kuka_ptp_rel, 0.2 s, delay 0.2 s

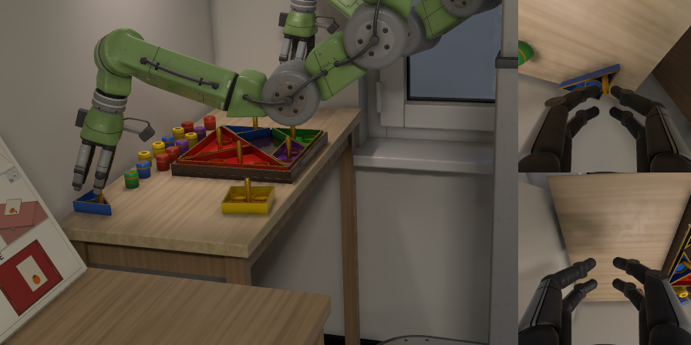R joints 24 -27 71 77 127 145 11, 445 -336 854, 17 0 -98, 0 100 0, 24, tips 18 -20 146, 18 20 146, -18 20 146, -18 -20 146. L joints 9 13 31 67 141 111 64, 633 303 798, 32 11 -94, -34 94 0, 15, tips 18 16 146, 18 -15 146, -18 -15 145, -18 16 145. Torso joints 638. Base. Camera -202 1566 1340, 35 -87 -34, -94 -35 -6

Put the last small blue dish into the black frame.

R: GRIP(24.1)
L: PTP_REL {A1 0.00, A2 0.02, A3 -0.07, A4 -0.04, A5 0.06, A6 -0.11, A7 0.06}
L: GRIP(18.6)
